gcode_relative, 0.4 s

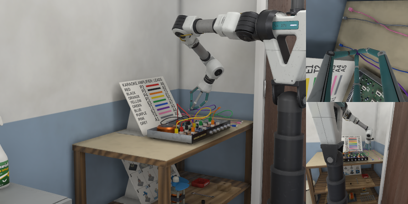R -229 -795 922, 3 -57 -82, -5 82 -57, 6, tips 0 -8 197, 10 4 198, -9 4 198. Base. Camera 1645 1029 1345, -65 -75 -15, -76 65 0

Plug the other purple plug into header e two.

G91 G1 X68.0 Y49.6 Z11.9 A-7.0 B-0.7 C7.6 S0.0
M100 (index) -1.0 1.1 0.8
M100 (middle) 0.2 1.1 0.8
